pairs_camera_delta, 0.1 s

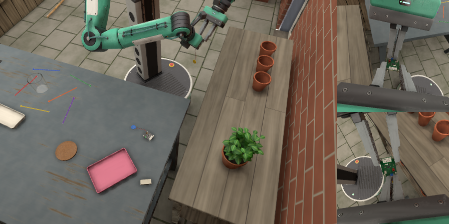R 128 -304 1047, 39 13 91, 71 59 -39, 3. L 159 -347 1050, -48 82 32, -72 -58 38, 29. Camera 902, 0 -55 -84

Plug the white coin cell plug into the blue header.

R: position x=+2 y=-3 z=-1 rotation rx=-0.4 ry=-0.4 rz=+0.3 grip=-3 | L: position x=-1 y=+1 z=+0 rotation rx=-0.1 ry=-0.1 rz=+0.0 grip=-10
